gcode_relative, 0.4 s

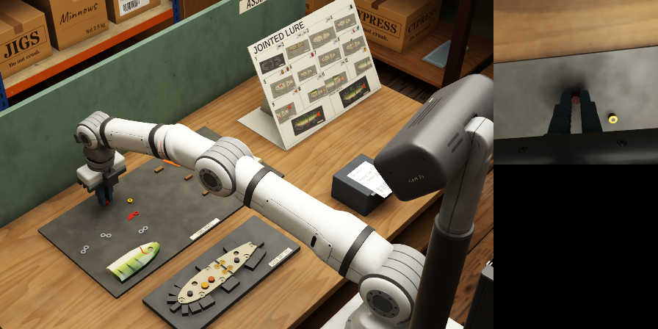R 822 106 30, 6 -1 -100, -2 -100 0, 11. Base. Camera -351 843 1312, 52 -55 -66, -73 -69 0

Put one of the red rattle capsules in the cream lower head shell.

G91 G1 X-23.7 Y2.2 Z38.7 A0.0 B0.0 C0.0 S7.9
